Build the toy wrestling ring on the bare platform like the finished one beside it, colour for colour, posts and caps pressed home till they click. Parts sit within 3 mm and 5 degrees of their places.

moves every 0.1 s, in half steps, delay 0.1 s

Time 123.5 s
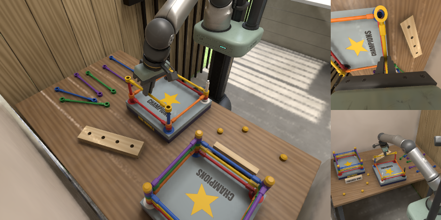C548 R482622380477597506429488430007e543537448

R500516500498498502500
R500520498
R500520500498500500500
R500530500
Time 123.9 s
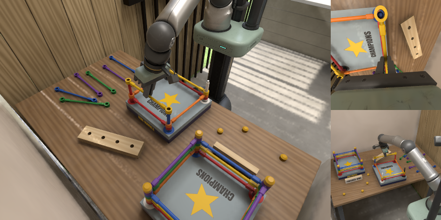C548 R482625380476597505430487430007e543538448

R500540500
R500548500
R500552500
R500544500
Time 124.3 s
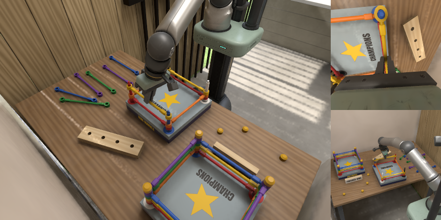C548 R482631380476597505430486430007e542541446

R500528500
R500512500
hold
R500500500
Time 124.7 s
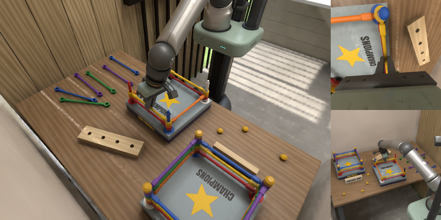C548 R482640380476597505430486430007e542544444

hold
R500500500500500500512
hold
hold
hold
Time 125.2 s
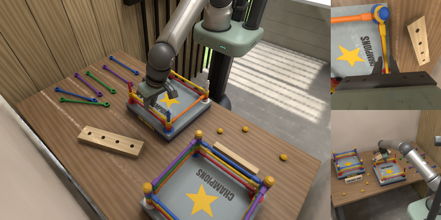C548 R482640380476597505430486430019e542544444

R500496500
R500472500
R500444500
R498418502
R493406507500500498504
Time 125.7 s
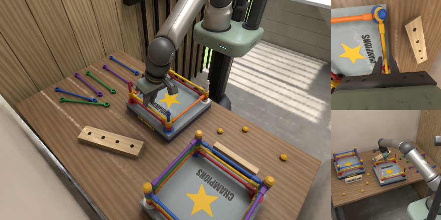C548 R482633380476597505430486430019e542541446

R473420525500498496500
R451450548499498494500
R429482568499498492500
R417504584499498490500
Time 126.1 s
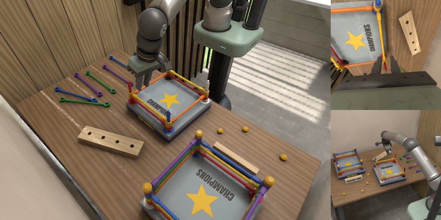C548 R476617385479598504430488429023e540533453

R409516591499498490500
R409516589499498490500
R409516589499498490500
R407518589499498490500
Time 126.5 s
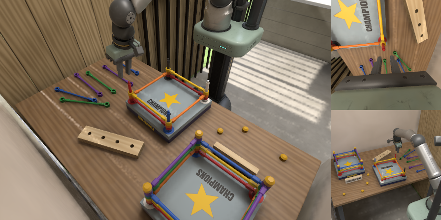C548 R457619404486599503431492428023e527530461

R407516589499498490500
R409516589499498490500
R411520588499498490500
R413530586497496490500
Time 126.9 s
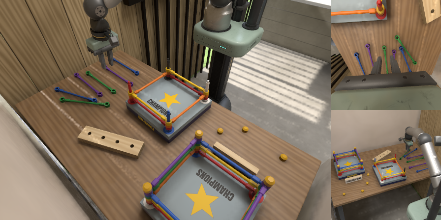C548 R436623424494600502431497427023e512535470

R429556570497498492500
R449584550499500494500
R472608523
R491618509
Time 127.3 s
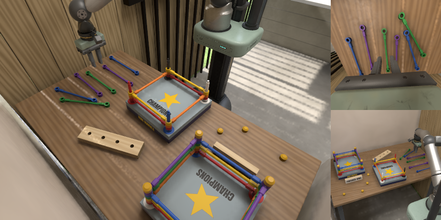C548 R421634439500600500432500426023e498546476

R500598500
R500568500
R500534500
hold
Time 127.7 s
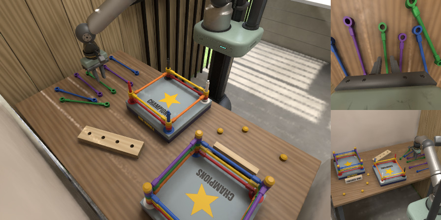C548 R419656441500600500432500426023e493557474

hold
hold
R500512500500498500500
R500524500
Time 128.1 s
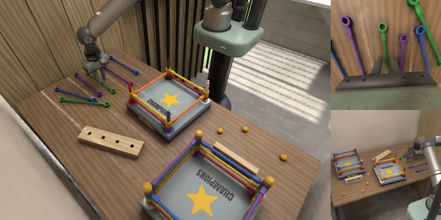C548 R419657441500600500433500426023e493558474

R500528502
R500522502
R500512500
hold
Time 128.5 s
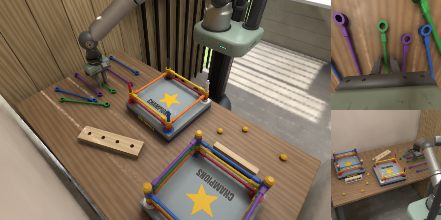C548 R419662441500600500433500426023e492561474

R500502500
R500502500500500500476
R500500500
hold
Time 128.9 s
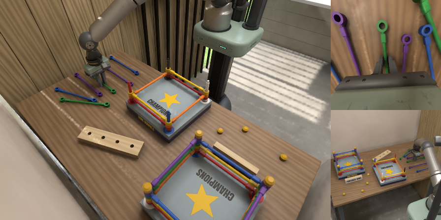C548 R419663441500600500433500426008e492561474

hold
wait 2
R500478500
R500458500
R504448500500498500500
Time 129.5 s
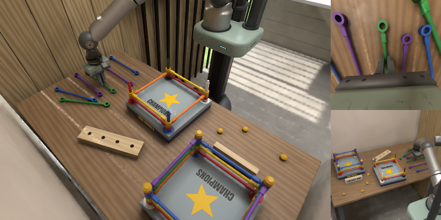C548 R419661441500600500433500426007e492560474

R514448496500490500500
R545442487500470500500
R578438477500450500500
R597438471500436500500
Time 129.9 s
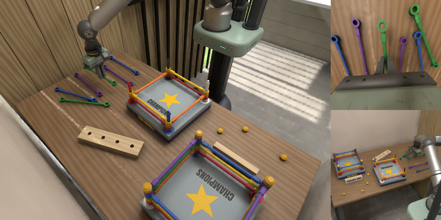C548 R424649440500600500442500419007e497549475

R606440472502430498500e556412518
R609442470502428498500
R609444470500428500500
R609444470500428500500
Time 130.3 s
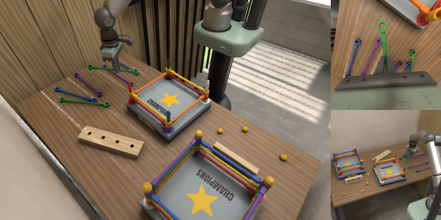C548 R447636433500600500490500401007e510530478

R609442470502430498500
R609444470502430498500
R605446470502430498500
R588460476502442498500
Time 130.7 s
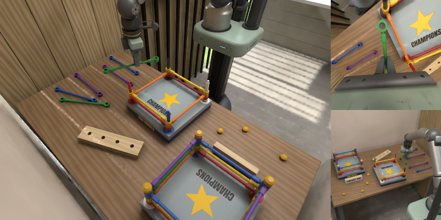C548 R471623426500600500543500410007e523516483

R564480481500458498500
R533510490500478500500
R510532497
R500528500
